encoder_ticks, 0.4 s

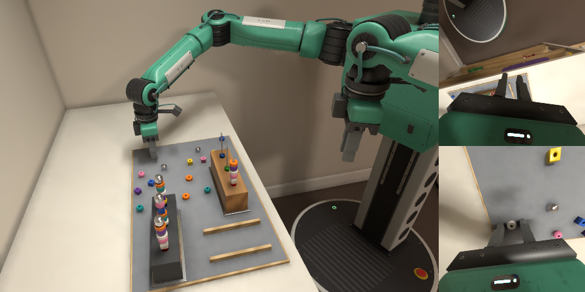R joints 99 50 -115 77 -80 73 -137, 679 -413 23, 1 0 -100, 31 95 0, 36. L joints 108 36 -85 118 110 -96 39, 453 103 240, 1 -1 -100, 71 71 0, 20. Torso joints 517. Camera 906 372 587, -42 -70 -57, -84 54 -3
3178,2612,739,2921,1140,2884,487,36,3278,2456,1077,3391,3294,958,2488,20,517

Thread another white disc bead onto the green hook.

3179,2613,738,2925,1136,2884,490,15,3278,2456,1076,3391,3293,958,2488,21,517
